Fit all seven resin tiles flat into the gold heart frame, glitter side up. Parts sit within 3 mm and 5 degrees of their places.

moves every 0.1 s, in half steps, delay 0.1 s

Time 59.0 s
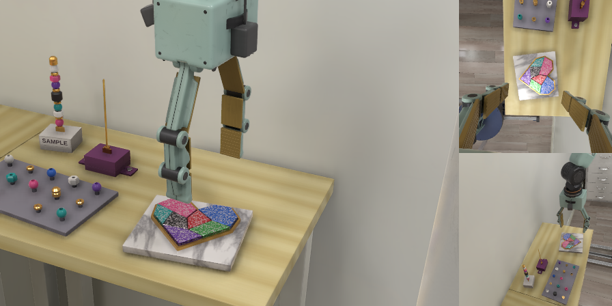C529 R495610443501600500548500588131e524438371

R499480502
R499492502
hold
hold
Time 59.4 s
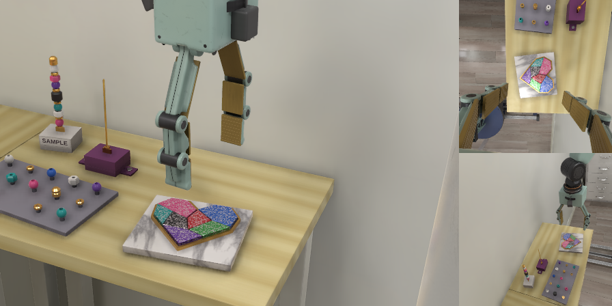C529 R495606443501600500548500588131e525436368

hold
hold
hold
hold
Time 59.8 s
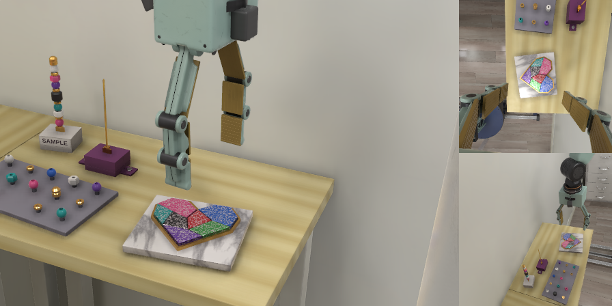C529 R495606443501600500548500588131e525436368

hold
hold
hold
hold
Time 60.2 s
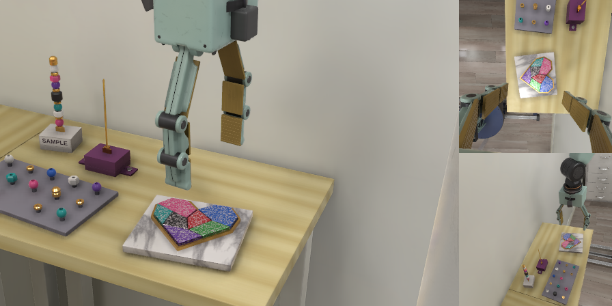C529 R495606443501600500548500588131e525436369

done
